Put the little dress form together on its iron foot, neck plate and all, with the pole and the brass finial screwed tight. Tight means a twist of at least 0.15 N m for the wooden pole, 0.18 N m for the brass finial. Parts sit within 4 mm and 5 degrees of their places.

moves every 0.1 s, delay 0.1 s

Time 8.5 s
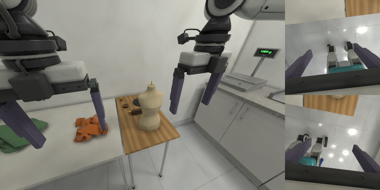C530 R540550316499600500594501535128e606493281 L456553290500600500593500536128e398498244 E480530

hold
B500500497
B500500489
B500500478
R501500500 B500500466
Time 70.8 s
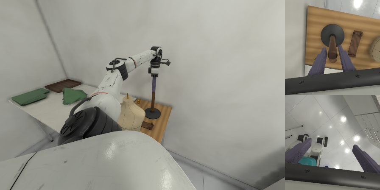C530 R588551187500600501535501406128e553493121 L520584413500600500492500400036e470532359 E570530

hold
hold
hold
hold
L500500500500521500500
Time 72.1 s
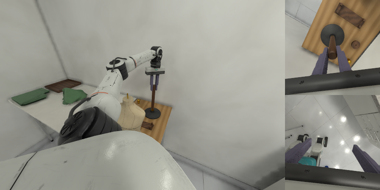C530 R588551187500600501535500406128e552493121 L520584413500600500401500485024e470531359 E570530

L499500499500550500500
L499500500500550500500
L499500500500550500500e500497500
L499500500500550500500
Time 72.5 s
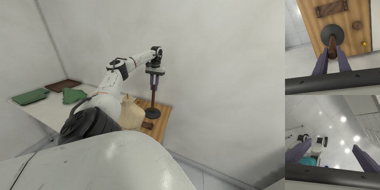C530 R588551187500600500535500406128e552493121 L520584413500600500419500558024e470532359 E570530

L499500500500550500500
L498500500500550500500
L498500500500550500500
L498500500500550500500
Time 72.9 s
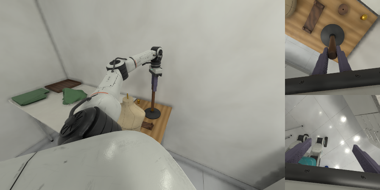C530 R588551187500600500535500406128e552493121 L520584413500600500483500598024e470531359 E570530

L498500500500549500500
L498500501500543500500
L498500501500538500500
L498500501500537500500
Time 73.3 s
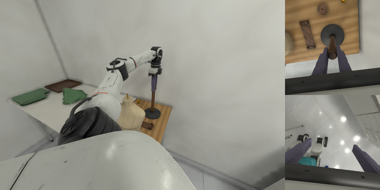C530 R588551187500600501535501406128e552493121 L520584413500600500550500587024e470532359 E570530

L500500501500537500500e500496499
L501500500500538500500
L501500500500535500500
L501500500499523500500
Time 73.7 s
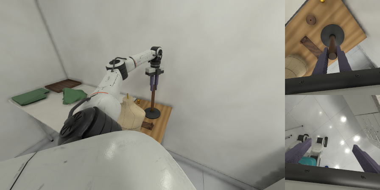C530 R588551187500600501535501406128e553493121 L520584413500600500588500548024e470531359 E570530

hold
hold
L501500500500501500500
hold
hold
L501500500500501500526
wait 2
